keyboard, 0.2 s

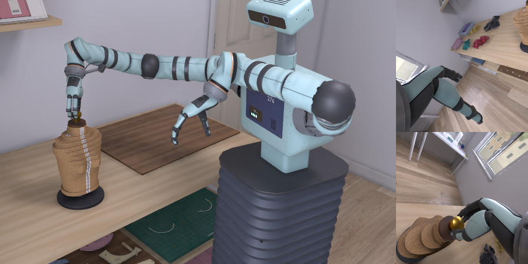R -352 591 1350, 1 100 0, -6 0 -100, 27, tips 12 19 105, 18 59 105, 3 57 106. L 15 512 1064, 0 100 0, 86 0 51, 81, tips 13 10 103, 18 -89 104, 3 -90 105. Base. Camera 1668, 3 42 90, 100 -6 0

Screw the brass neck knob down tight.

R> e21 x16 thumb 1 7 -2 index 0 -4 -1 middle 0 -3 -1
